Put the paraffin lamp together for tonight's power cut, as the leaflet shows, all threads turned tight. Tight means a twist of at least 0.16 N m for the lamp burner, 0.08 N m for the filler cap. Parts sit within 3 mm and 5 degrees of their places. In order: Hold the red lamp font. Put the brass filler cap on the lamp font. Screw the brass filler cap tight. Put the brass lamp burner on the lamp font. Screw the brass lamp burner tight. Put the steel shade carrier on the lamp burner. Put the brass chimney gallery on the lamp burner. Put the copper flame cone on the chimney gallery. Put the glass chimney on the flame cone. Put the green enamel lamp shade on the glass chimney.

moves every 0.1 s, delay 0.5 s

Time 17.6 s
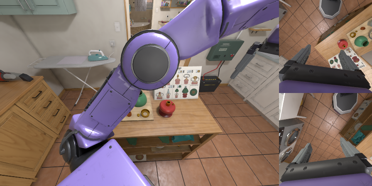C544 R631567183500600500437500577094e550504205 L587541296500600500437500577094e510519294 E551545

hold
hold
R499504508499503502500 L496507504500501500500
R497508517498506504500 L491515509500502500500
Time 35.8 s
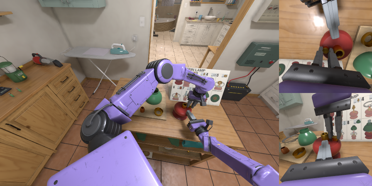C545 R584643347483508598599500517000e588578235 L592643358500600500411500545021e519555336 E557546

L501502497499572500500
L500502497499572500500
L499502497499572500500e491512509
L499502497499572500500
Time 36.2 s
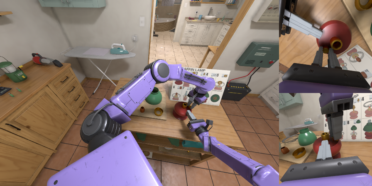C545 R584643347483508598599500517000e588578235 L592643357500600500472500596021e517558339 E557546

L498502497500572500500
L498502498500572500500e493513508
L498502498500567500500
L498502499500557501500
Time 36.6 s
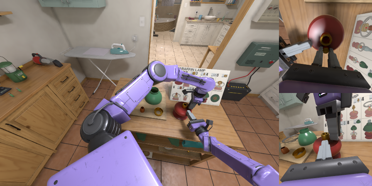C545 R584643347483508598599500517000e588578235 L592643357500600500552500586021e515561341 E557546

L498502500500540501500
L498502500499523501500
hold
hold
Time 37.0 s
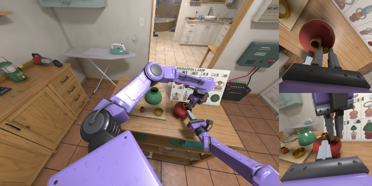C545 R584643347483508598599500517000e588578235 L592644356500600500598500520021e512565344 E557546

hold
hold
L498502499500499500510
L498502499500499500505
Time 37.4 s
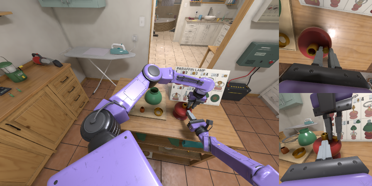C545 R584643347483508598599500517000e588578235 L592644356500600500597500475021e511567345 E557546

hold
hold
L500496501
L501487501
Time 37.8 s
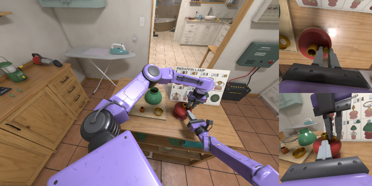C545 R584643347483508598599500517000e588578235 L592644356500600500597500474030e511567345 E557546

L501481500500496501500
L501479500500489500500
L501483500500475500500e499491499
L502490500500458500500
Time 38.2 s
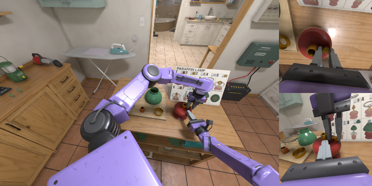C545 R584643347483508598599500517000e588578235 L591644356500600500597500475026e511567345 E557546

L502496500500444500500
L502500501500436501500
L502500501500433500500e506489493
L502500501500432500500
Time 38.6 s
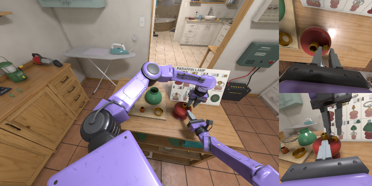C545 R584643347483508598599500517000e588578235 L591638356500600500599500485026e510563345 E557546

L502500502500433500500
L501500502500433500500e506491493
L501500503500433500500
L501500502500433500500
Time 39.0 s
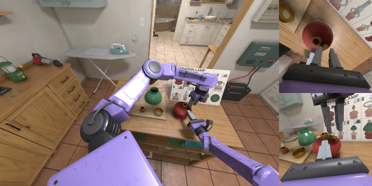C545 R584643347483508598599500517000e588578235 L592637356500600500586500550026e512559343 E557546

L500500503500433500500
L500500502500433500500e505490491
L499500502500433500500
L499500502500433500500
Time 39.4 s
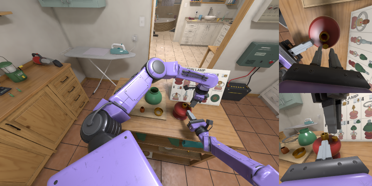C545 R584643347483508598599500517000e588578235 L592637357500600500527500596026e514556340 E557546

L498500502500433500500
L499500501500432500500e504491491
L498503501500440500500
L499508501500454500500
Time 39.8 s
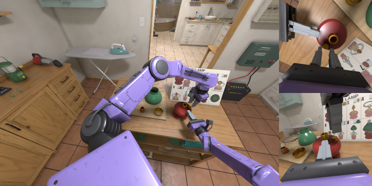C545 R584643347483508598599500517000e588578235 L592637357500600500452500588026e516553337 E557546

L499514501500471500500
L500521500
L500520500
L500514500
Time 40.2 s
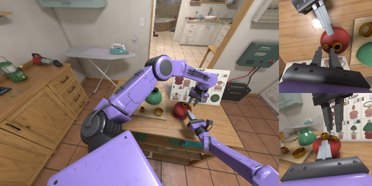C545 R584643347483508598599500517000e588578235 L592637358500600500405500530026e518550334 E557546

L500506500500500500475
hold
hold
hold
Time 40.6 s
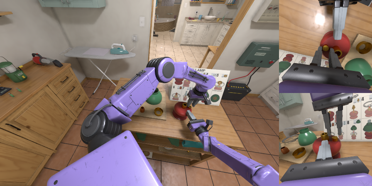C545 R584643347483508598599500517000e588578235 L592642358500600500400500505026e520552333 E557546

L501500500500507500500
L501500500500519500500
L502500500500536500500
L502501500500552500500
L502501499500564500500e493510511
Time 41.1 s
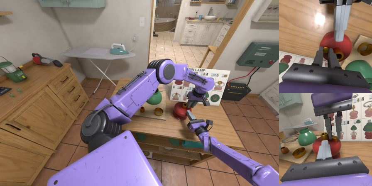C545 R584643347483508598599500517000e588578235 L592644358500600500400500505020e520552333 E557546

L502501499499569500500
L502501499499571500500
L501501498499572500500
L501501498500572500500e492511510
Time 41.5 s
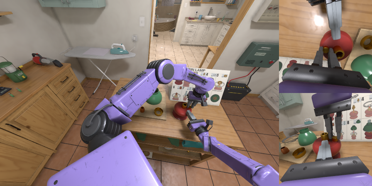C545 R584643347483508598599500517000e588578235 L592644358500600500407499537020e520554334 E557546

L500501498500572499500
L500501498499572500500
L499501498499572500500
L499501499500572500500e495512508
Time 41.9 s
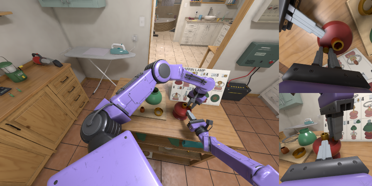C545 R584643347483508598599500517000e588578235 L592644357499600500462500593020e518557338 E557546

L499502499500572500500
L499502499500572500500
L498502500500572500500e493513508
L498502500500567500500
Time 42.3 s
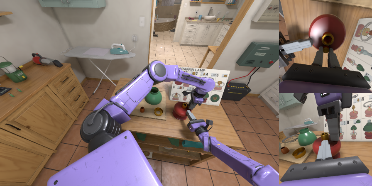C545 R584643347483508598599500517000e588578235 L592644356500600500543500590020e515561341 E557546

L499502501500557500500
L499502501500540500500
L500502501500523500500
hold
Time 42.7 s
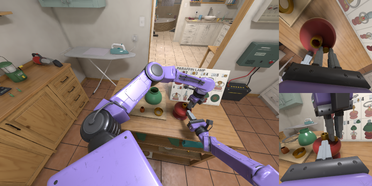C545 R584643347483508598599500517000e588578235 L592644356500600500595500530020e513564343 E557546

hold
hold
hold
L501502501500499500510
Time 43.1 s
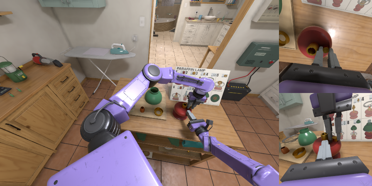C545 R584643347483508598599500517000e588578235 L591644356500600500597500477020e511566345 E557546

L501502501500499500506
hold
hold
L500495500
L500487500
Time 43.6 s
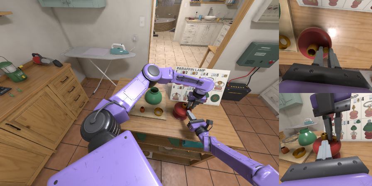C545 R584643347483508598599500517000e588578235 L591644356500600500596500474020e511566345 E557546

L500480500500496500500
L501478500500489500500
L501483500500474500500e501491499
L501490500499456500500
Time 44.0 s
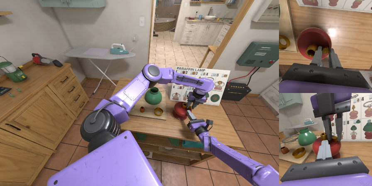C545 R584643347483508598599500517000e588578235 L591644356500600500597500474026e511566345 E557546

L502497500499441500500
L502500501500433500500
L502500501500430501500e507490492
L502500502500430501500
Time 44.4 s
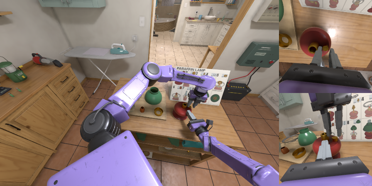C545 R584643347483508598599500517000e588578235 L591638356500600500598500481026e511563345 E557546

L502500502500430500500
L502500502500430500500
L501500502500430500500e506490492
L500500502500429500500
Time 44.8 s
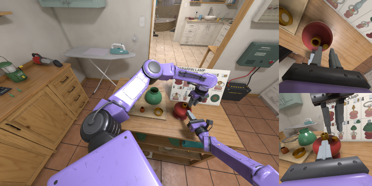C545 R584643347483508598599500517000e588578235 L592637356500600500590500544026e512559343 E557546

L500500503500429500500
L499500503500430500500
L499500503500430500500e507490490
L499500502500430500500
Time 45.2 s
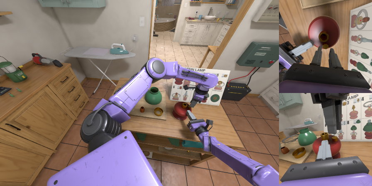C545 R584643347483508598599500517000e588578235 L592637357500600500530500595026e515556340 E557546

L499503501500438500500
L499507501500452500500
L499514500500470500500
L500520501
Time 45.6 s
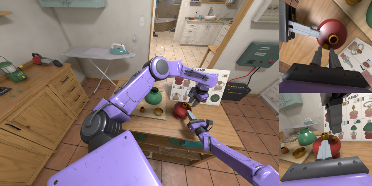C545 R584643347483508598599500517000e588578235 L592637357500600500452500587026e517552336 E557546

L500520500e503512503
L500514501
L500507500500500500474
hold
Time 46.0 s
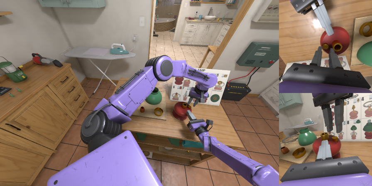C545 R584643347483508598599500517000e588578235 L592638358500600500407500538026e519550334 E557546

hold
hold
L500501500500506500500
L501501499500517500500
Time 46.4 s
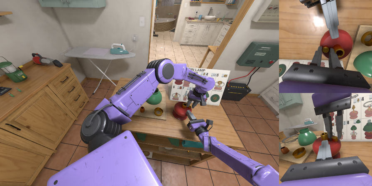C545 R584643347483508598599500517000e588578235 L592644358500600500405500530025e520553334 E557546

L501501499500533500500
L501501499499549500500
L501501499499559500500
L501501498499565500500
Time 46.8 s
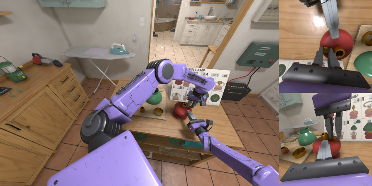C545 R584643347483508598599500517000e588578235 L592644358500600500405500531020e520553334 E557546

L501502498500566500500e493511510
L500502498500567500500
L500502498500566500500
L499502498500567500500
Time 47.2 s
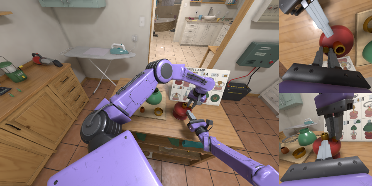C545 R584643347483508598599500517000e588578235 L592644358500600500429500571020e519555336 E557546

L499502499500567500500e494511509
L499502499500567501500
L498502500500566501500
L498502500500566500500e494511508
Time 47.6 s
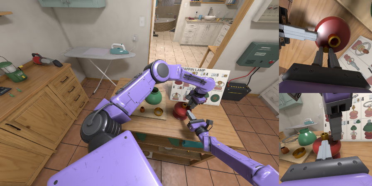C545 R584643347483508598599500517000e588578235 L593644357500600500488500599020e517557338 E557546

L498502500500561500500
L499502501500552500500
L499502501500538500500
L500502502500522500500
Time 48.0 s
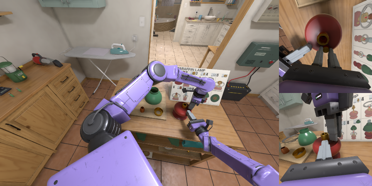C545 R584643347483508598599500517000e588578235 L592644356500600500567500574020e515561341 E557546

L500502501
hold
hold
L500502501500500500510
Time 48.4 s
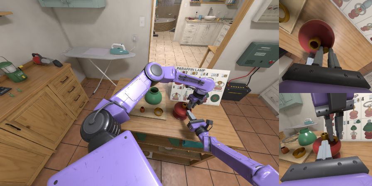C545 R584643347483508598599500517000e588578235 L592644356500600500598500521020e513564343 E557546

L500502501500500500505
hold
hold
L501498501
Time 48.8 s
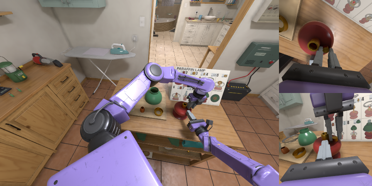C545 R584643347483508598599500517000e588578235 L592644356500600500599500513021e513564344 E557546

L501490500e497499502
L500480501
L492469503500498500500
L482464506500496500500
L463473512500492500500
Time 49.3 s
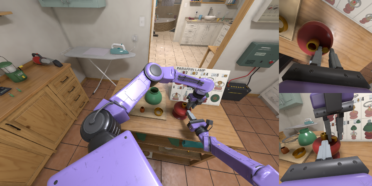C545 R584643347483508598599500517000e588578235 L592644356500600500599500513026e513564344 E557546

L448485518500489500531
L436496522499486501500
L433500523499485501500e437494521
L432502523499484501500
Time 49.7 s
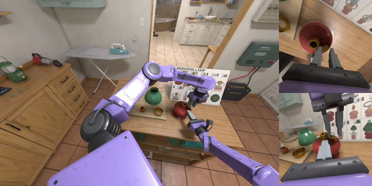C545 R584643347483508598599500517000e588578235 L591639356500600500599500513026e511562344 E557546

L432502523499485501500
L432502523499485501500
L432501523500485501500
L432502523500484501500
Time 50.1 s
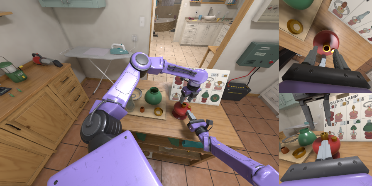C545 R584643347483508598599500517000e588578235 L574632362501600501597499526057e491554352 E557546

L432502523500484501500e434524497
L432502523499485501500
L432502523499485501500
L432502523499485501500
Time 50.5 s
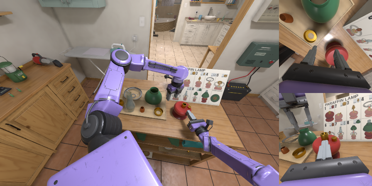C545 R584643347483508598599500517000e588578235 L552632370501600500591499542057e469555356 E557546

L432502522500484501500
L432503522500485502500
L432503523500485502500
L432503523500485502500
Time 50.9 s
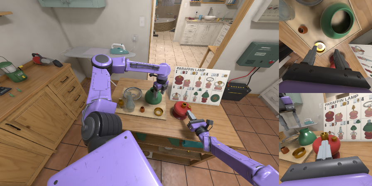C545 R584643347483508598599500517000e588578235 L530632377501600500582499557057e447565354 E557546

L432502523500484501500
L431502521500483502500
L430502516500483502500
L432502501499481502500
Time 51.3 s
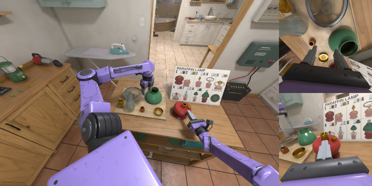C545 R584643347483508598599500517000e588578235 L507632384501600500571499571057e430583346 E557546

L436501485500479501500
L449501466500479501500
L462500454500481501500
L477500454499486501500
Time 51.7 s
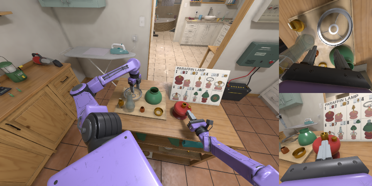C545 R584643347483508598599500517000e588578235 L485632392501600500557499582057e422594336 E557546

L488500462499490501500
L495500477
hold
L499501497499499501500
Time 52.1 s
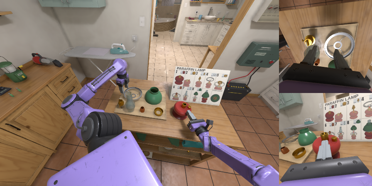C545 R584643347483508598599500517000e588578235 L466633386501600501537499593057e412600321 E557546

hold
hold
hold
L502508499e503507499
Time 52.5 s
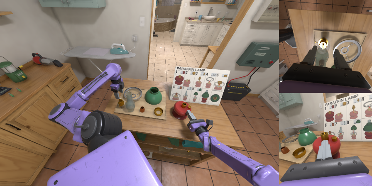C545 R584643347483508598599500517000e588578235 L461633375501600501527499596057e408600313 E557546

L503516498e504512496
L504527498e505516493
L503533498e502511492
L502535499e501509492
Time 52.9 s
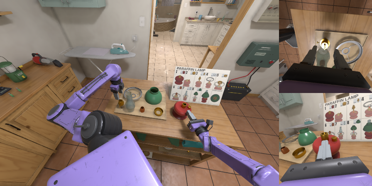C545 R584643347483508598599500517000e588578235 L461633374500600500526500597057e407600313 E557546

L501533499e500505493
L500527500e500503495
L501520500e499500496
L500512500e499499498
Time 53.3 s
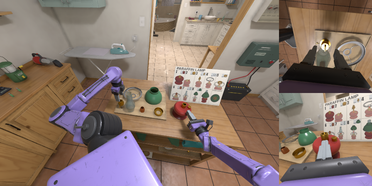C545 R584643347483508598599500517000e588578235 L462640373500600500526500597057e409604312 E557546

hold
L500502500
hold
hold
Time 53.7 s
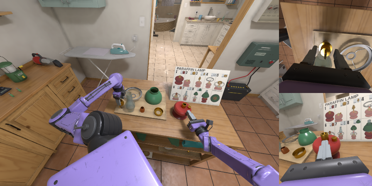C545 R584643347483508598599500517000e588578235 L462650373500600500526500597057e408605310 E557546

L501500501500500500460
L501500501500500500460
L501500501500500500464
L500500500
L500496500
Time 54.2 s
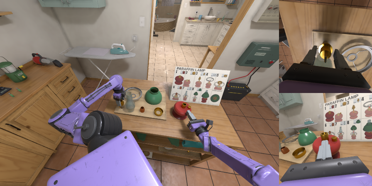C545 R584643347483508598599500517000e588578235 L462651373500600500526500597057e408605309 E557546

L500488500
L500477501
L501465501
L501462500e496482509
L501466500
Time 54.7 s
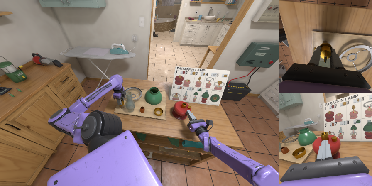C545 R584643347483508598599500517000e588578235 L462651373500600500526500597033e408605310 E557546

L501477500
hold
hold
hold
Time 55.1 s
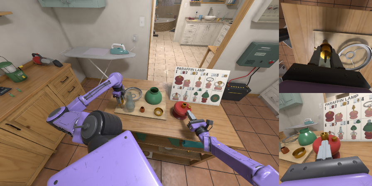C545 R584643347483508598599500517000e588578235 L462643373500600500526499597033e407600311 E557546

hold
R500504499 L501493506500496500500
R500505499 L501485512500492500500
L502473523500484500500
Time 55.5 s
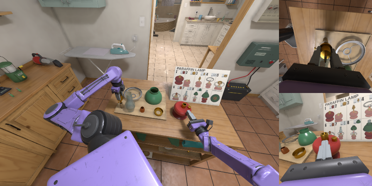C545 R584643347483508598599500517000e588578235 L462636373500600500526500597033e406597313 E557546

L504464531500478500500
L507456538500472500500
L512452541500468500500
L523452538500462500500
L535457531500458500500
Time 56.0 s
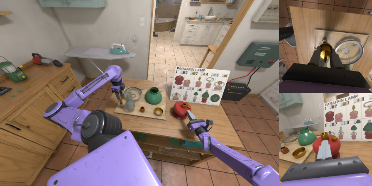C545 R584643347483507598599500517000e588579235 L462633375500600500521500598033e407594316 E557546

L550469516500457500500
L560483502500458500500
L565495490500462500500
L566502484500465500500
